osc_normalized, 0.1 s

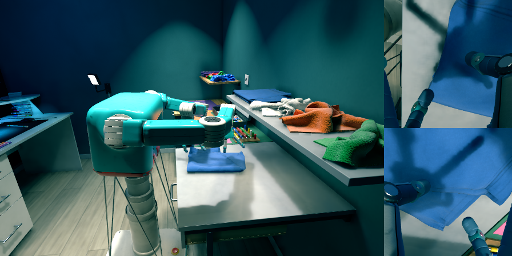R 470 63 843, -1 21 -98, 18 96 21, 54, tips 0 -34 123, 95 0 109, 0 34 123, -96 0 108. L 282 71 840, 1 2 -100, 47 88 2, 53, tips 0 33 123, 93 0 111, 0 -33 123, -90 0 114. Base. Camera 309 -912 1298, -1 94 -33, 100 0 -3

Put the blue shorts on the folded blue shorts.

[0.014, -0.081, -0.026, -0.011, -0.016, -0.001, 0.12, 0.000, 0.000, 0.000, 0.000, 0.000, 0.000, 0.000, 0.000, 0.000, 0.000, 0.000, 0.000, 0.013, -0.081, -0.029, 0.025, -0.012, 0.028, 0.14, 0.000, 0.000, 0.000, 0.000, 0.000, 0.000, 0.000, 0.000, 0.000, 0.000, 0.000, 0.000, 0.000, 0.000, 0.000]
